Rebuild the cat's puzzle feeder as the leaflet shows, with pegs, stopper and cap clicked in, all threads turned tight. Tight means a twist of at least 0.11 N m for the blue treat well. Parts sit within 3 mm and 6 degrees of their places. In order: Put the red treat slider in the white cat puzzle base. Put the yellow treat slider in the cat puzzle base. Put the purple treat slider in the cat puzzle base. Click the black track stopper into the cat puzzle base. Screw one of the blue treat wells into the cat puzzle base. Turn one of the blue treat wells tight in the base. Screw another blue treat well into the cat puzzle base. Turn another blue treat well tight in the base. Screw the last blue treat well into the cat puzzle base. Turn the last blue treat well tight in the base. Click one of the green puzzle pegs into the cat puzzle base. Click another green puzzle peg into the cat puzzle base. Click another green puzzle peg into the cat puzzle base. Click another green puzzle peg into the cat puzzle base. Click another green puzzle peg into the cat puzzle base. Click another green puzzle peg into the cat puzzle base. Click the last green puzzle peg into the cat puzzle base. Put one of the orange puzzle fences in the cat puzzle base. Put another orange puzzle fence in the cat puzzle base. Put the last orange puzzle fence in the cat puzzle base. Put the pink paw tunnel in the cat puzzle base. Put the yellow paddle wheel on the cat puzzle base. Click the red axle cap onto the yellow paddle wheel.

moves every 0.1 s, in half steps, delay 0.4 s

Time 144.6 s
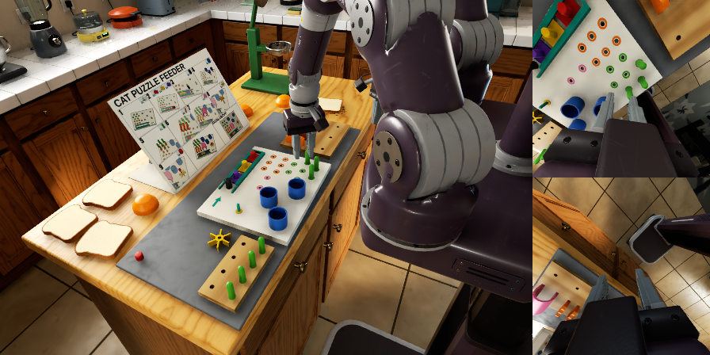C539 R572627460501600500546499411051e571500467 L515631433500600501598500520027e527516396

R430502421499468502500 L475494392
R430504421499468502500 L475494392
R428504422499468502495e476502442 L475496392e465480454
R428502422496468501500 L475496392e463484453
R426502422498468501500 L473494393e462486445
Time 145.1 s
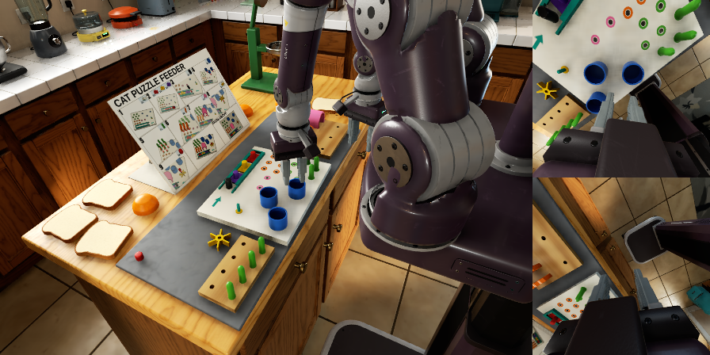C539 R552628440501600501571500429046e544502447 L508629405500600501598500520027e520507383

R426502422499468502500 L475494392e461488441
R427504424499466502496e498508432 L475496392498500501500e459492435
R427504424499466502500e496512439 L475496392e465494427
R429504426500468500497 L477496392e474496416
R428504424500468500500 L476492394
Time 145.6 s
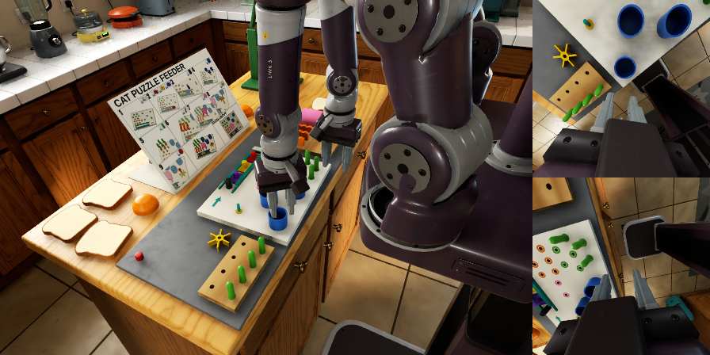C539 R532629419501600500588499453041e533502420 L500628378500600501598499520027e510502369

R427504420498468501500 L472490396
R427504420496468501500 L470488394498500501500
R428504422496468501496 L470488394
R428504422499466502500 L472488396
R430506427499468502500 L473488397
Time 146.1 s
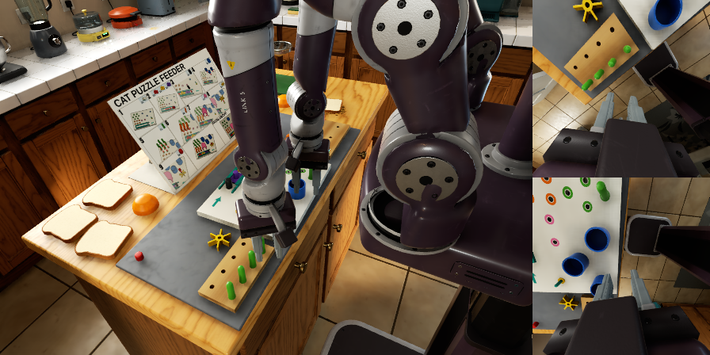C539 R512630399501600501598499482034e531506404 L493627350501600501598499520027e498500350

R436510434498472501500 L473488404
R451516450498480501500 L476488422
R475520474499488502500 L484490446496500501500
R494518494499496502497 L491492471
R501508502 L496492489
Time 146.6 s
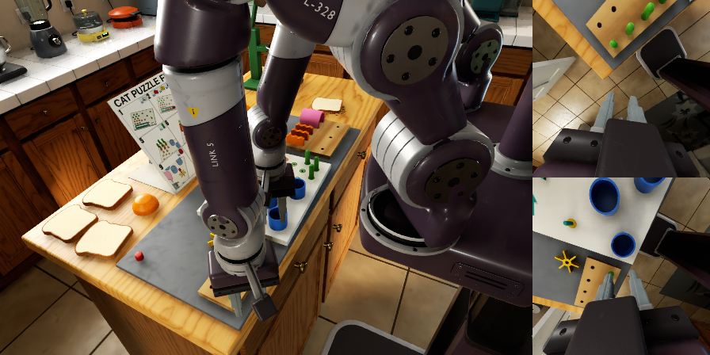C539 R492632379501600501599499511030e526514392 L485626323500600502598499520027e492499325

R501502504
hold
hold
hold
hold
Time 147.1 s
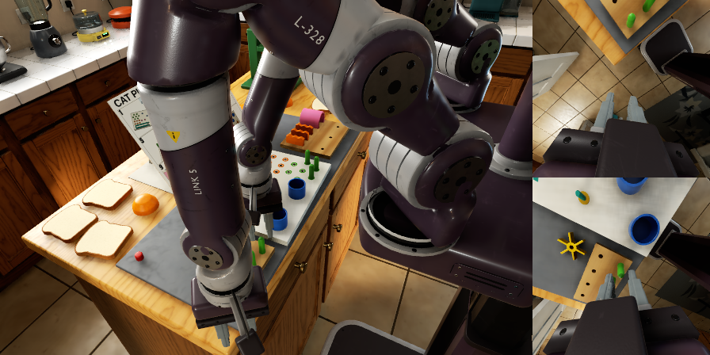C539 R487636374501600500598499519027e523521388 L482625313500600500598500520027e491498316

hold
hold
hold
hold
R502498501 L504498505
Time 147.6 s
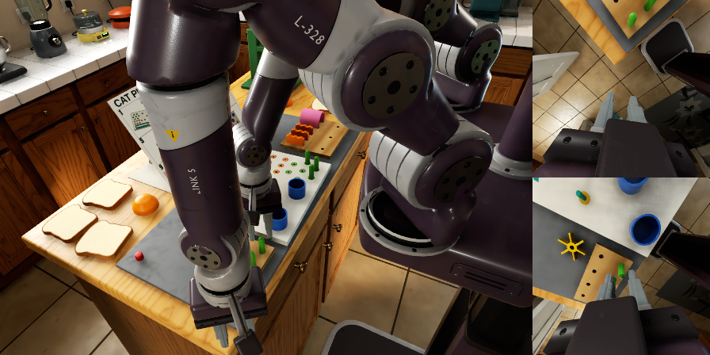C539 R487636374501600500598499519027e523521388 L482625313500600500598500520027e492498316

R503498503 L506498505
hold
hold
hold
hold
hold
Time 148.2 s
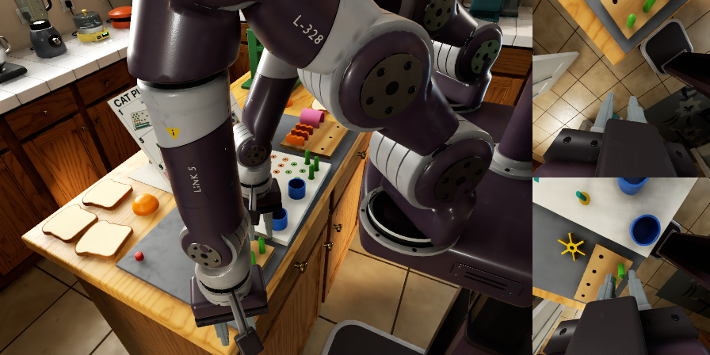C539 R487636374500600500598499519027e523521388 L482625313500600500598500520027e492498316

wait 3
R504506499
R503516497
R503526497
R502530499
R502522501
R502510501
R502504501
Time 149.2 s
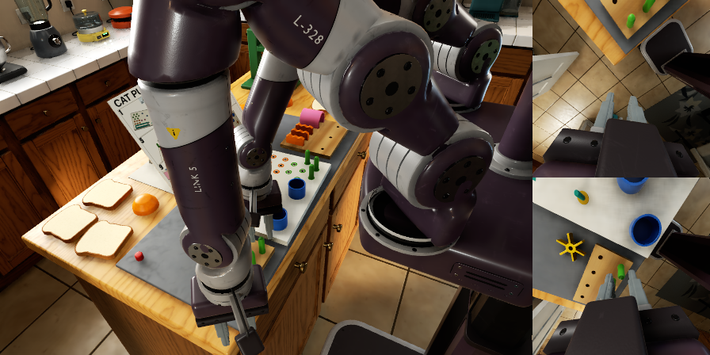C539 R487638374501600500598499519027e523523388 L482625313500600500598500520027e492498316

hold
hold
R502498501500498500473
hold
hold
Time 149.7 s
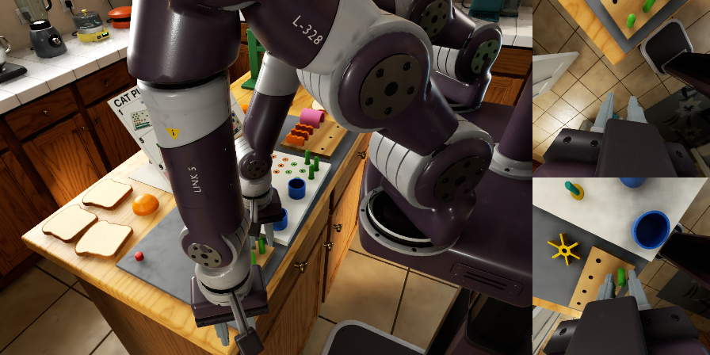C539 R487643373501600500598499519027e521527387 L482625313500600500598500520027e492498316

hold
R504496499
R504484499
R502470501
R504444505
R505424511
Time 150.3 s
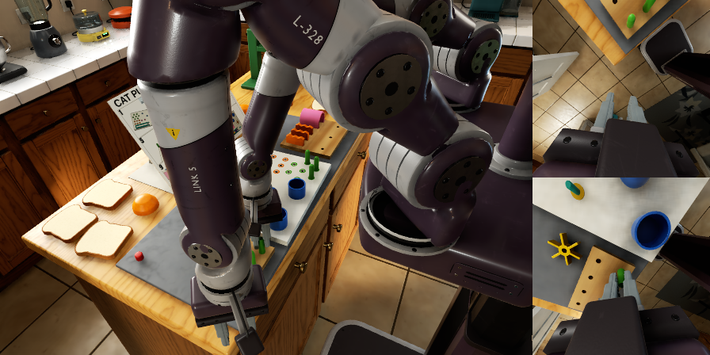C539 R487643373501600500598499519013e521527387 L482625313500600500598500520027e492498316

R516430539
R530450570
R536474591
R539490599
R539498601
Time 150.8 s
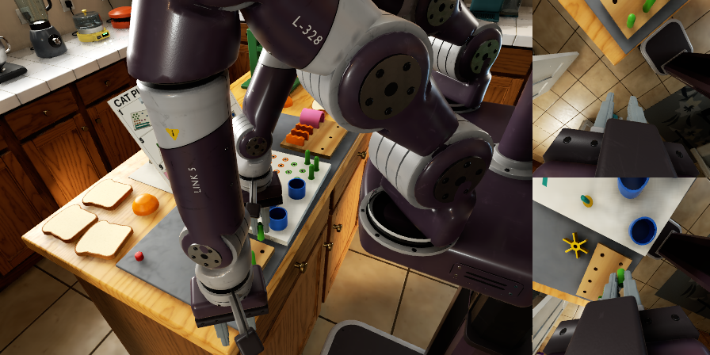C539 R487630375500600500598500519013e525518389 L482625313500600500598500520027e492498316

R541498600
R542498602500500500500
R542498602
R539498601
R539498601
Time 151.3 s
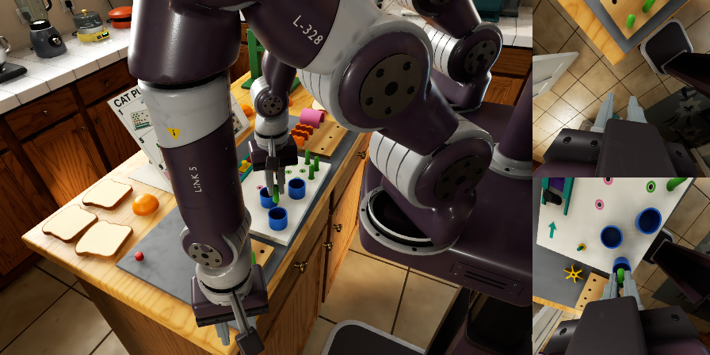C539 R497626399500600500598500519013e529507403 L482625313500600500598500520027e491498316

R539500601
R541502600e507494571
R538510591
R532522576
R521528548
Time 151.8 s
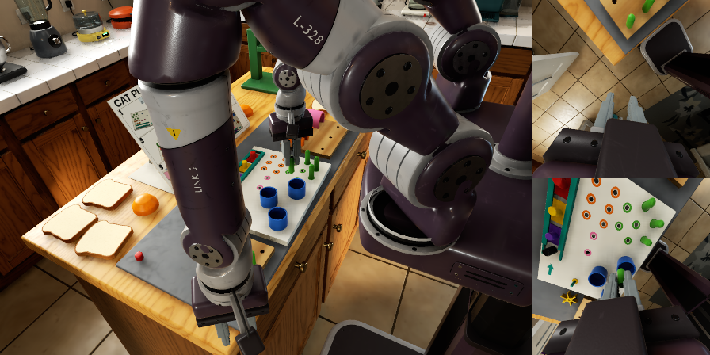C539 R507625426500600499598500519013e532503421 L482625313500600500598500520027e491498316

R510526520
R506516505 L502498499
hold
R502500501
hold
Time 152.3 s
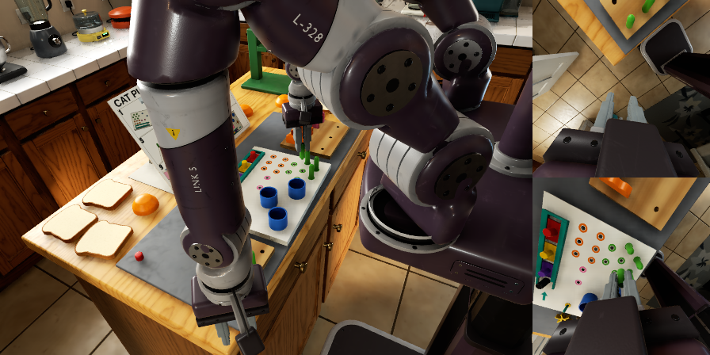C539 R515630445500600500598500519013e533505437 L482625313500600500598500520027e491498316

hold
hold
hold
R502498499
hold
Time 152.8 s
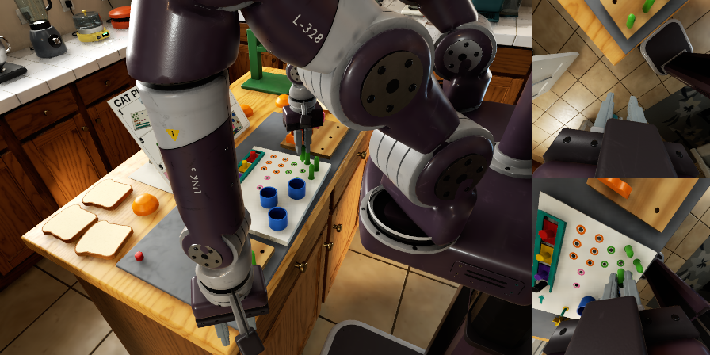C539 R515632445500600500598500519013e532507438 L482625313500600500598500520027e491498316

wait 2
R502512501
R502528501
R502538501
R504538501
R502530501
R504522499
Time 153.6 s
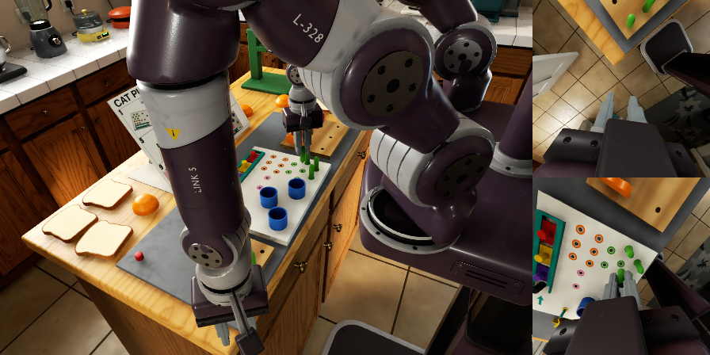C539 R515634445501600500598499519013e531508438 L482625313500600500598500520027e491498316

R504518499
R502520499
R502518501
hold
hold
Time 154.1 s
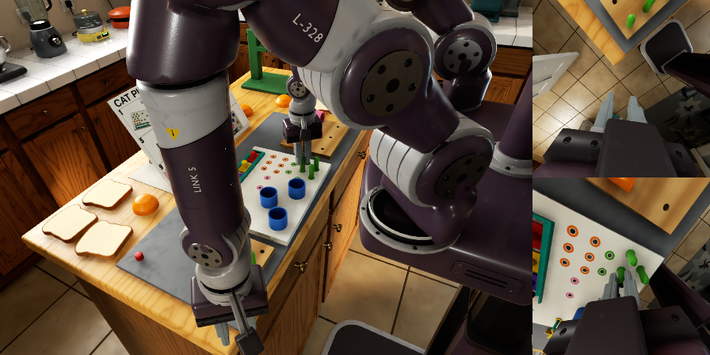C539 R515641445500600500598500519013e527516440 L482625313500600500598500520027e491498316

hold
R504504501
R504498501
hold
hold
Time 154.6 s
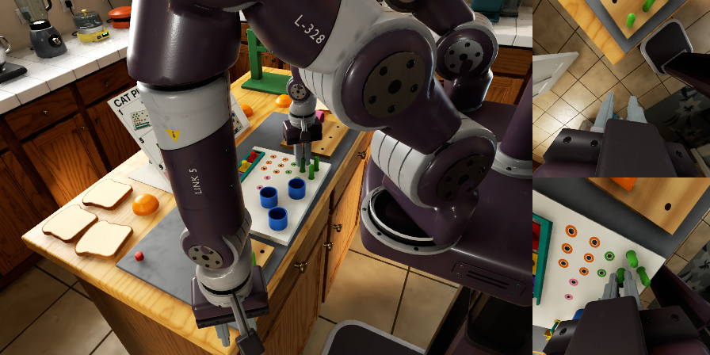C539 R515642445500600500598500519013e526517440 L482625313500600500598500520027e491498316

hold
hold
R502496499
R502496499500500500514
hold
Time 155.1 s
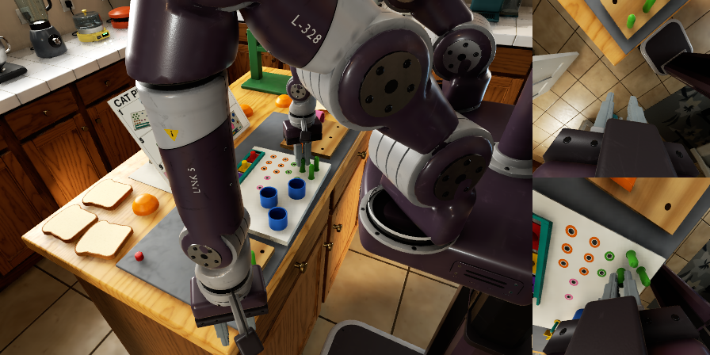C539 R515642445500600500598500519013e526517440 L482625313500600500598500520027e491498316

hold
hold
R502492501 L503500510
R502480501 L503502522
R512462507 L502504547
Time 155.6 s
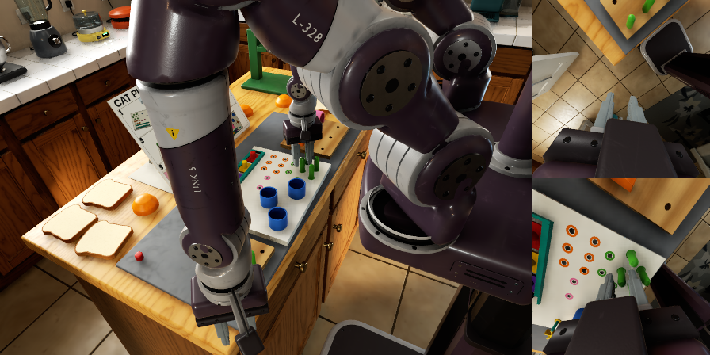C539 R515642445500600500598500519027e527516440 L482625313500600500598500520027e491498316

R528442516 L505508576
R550444533e525466507 L507512598e512516586
R575464548e514474519 L509516610e512520595
R591484558 L511518616e500520594
R594488561 L509518617
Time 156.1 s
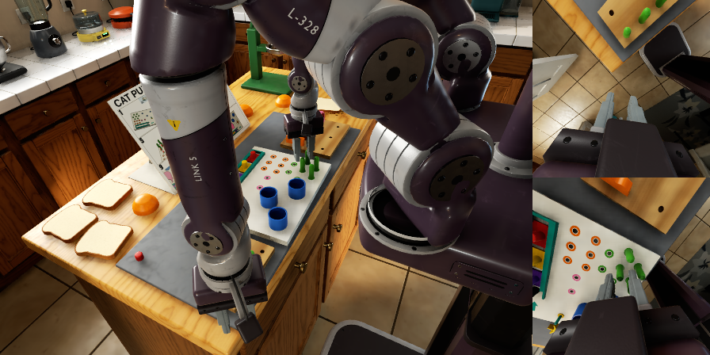C539 R516636445500600500598500519027e529512440 L482626320500600500598500520027e490498320

R592488562 L508522608
R592486560e545492530 L510524600e481522589
R591486558 L509524577
R592486560502502499500 L507528542
R591486558 L503522516
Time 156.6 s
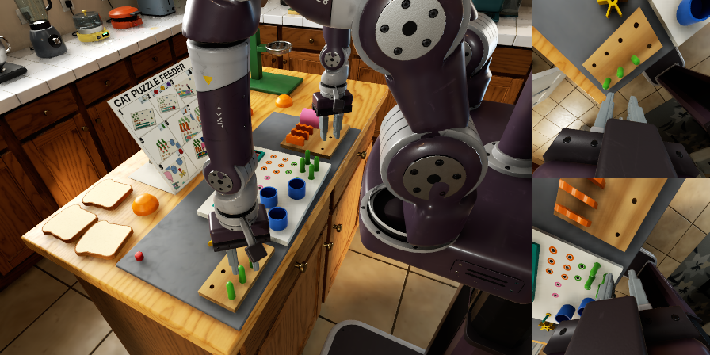C539 R538629458499600500598501519027e542503452 L483629350500600499598500520027e495503344

R584486556 L501512504e499514504
R568488546e560492525 L502504499e506506498
R548490533e543496510
R527492519e525498499
R509494508e511498495
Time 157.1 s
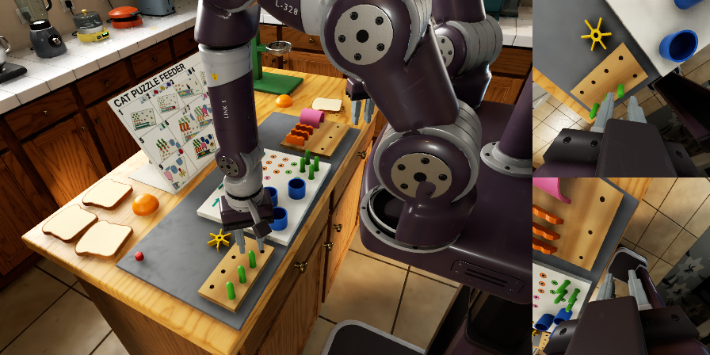C539 R563627473499600500598501519027e564501465 L484636364500600500598500520027e492509359

R501494504e504500493
Re504500493
Re505502494
Re503502495
Re503502495
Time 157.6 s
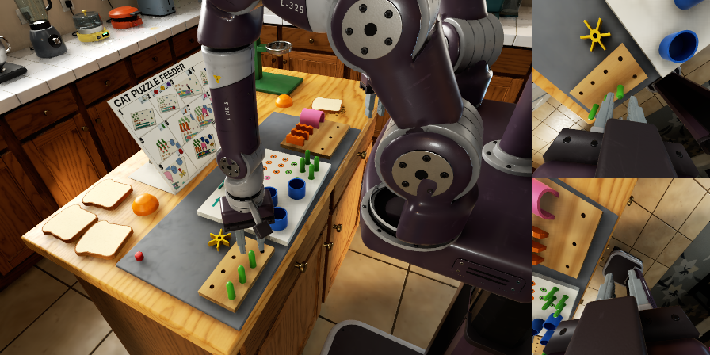C539 R572626479500600501598499519027e574499469 L484636364500600500598500520027e493509359

Re503502495
R499498496e503502495 L498500494
Re502502493
Re503502495
Re503502495
Re503502495
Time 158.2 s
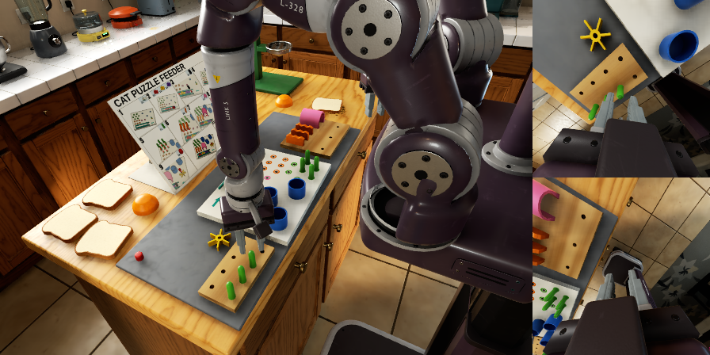C539 R572625479501600501598499519027e574499469 L484636364500600500598500520027e493509359

R501498498500500500500
hold
L501500498
L501508498500500500500
L503516497
L501526498
L501532498e476530511
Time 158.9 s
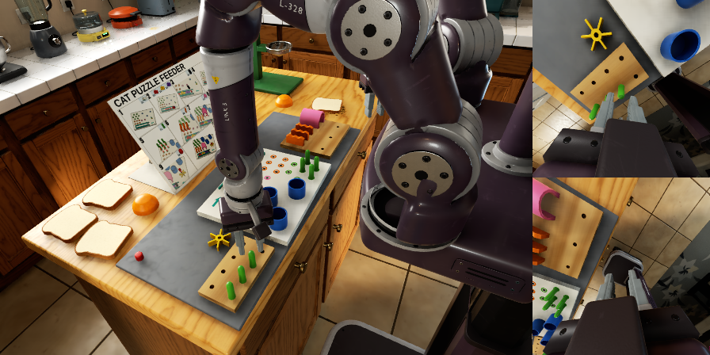C539 R572625479501600501598499519027e574499469 L484636363500600500598500520027e492509359

L501524498
L501512498
L503504497
hold
hold
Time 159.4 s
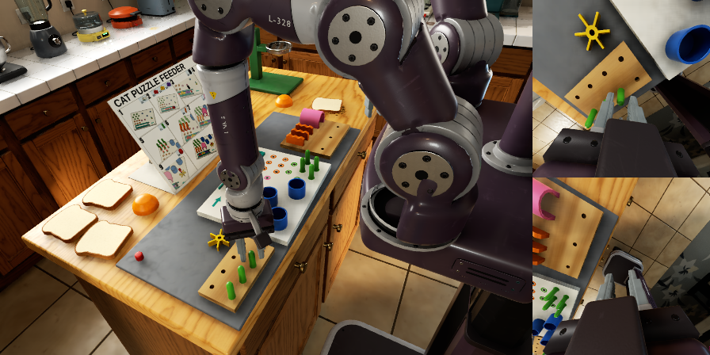C539 R572625479501600501598499519027e574499469 L484642363500600500598500520027e489515360

L500500500500500500473
hold
hold
L501498498
L501496498
